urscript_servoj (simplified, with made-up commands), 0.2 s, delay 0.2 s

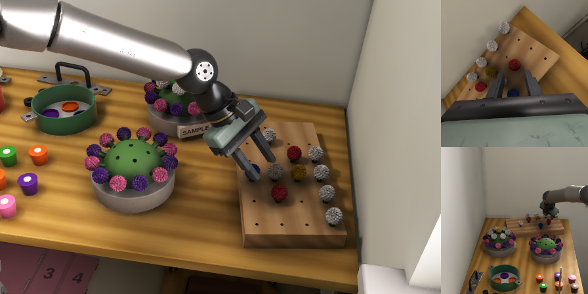R joints -26 57 -69 105 29 36 85, 504 -307 127, -6 -59 -81, -77 54 -34, 38. Torso joints 536. Camera -218 -307 736, 78 9 -62, 14 -99 4
servoj([-0.4623, 0.9885, -1.2061, 1.8293, 0.5115, 0.6335, 1.4913])
rq_move(166)
set_torso([0.536])

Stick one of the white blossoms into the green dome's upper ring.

servoj([-0.1728, 1.0544, -1.0938, 1.5609, 0.4348, 0.7524, 1.2255])
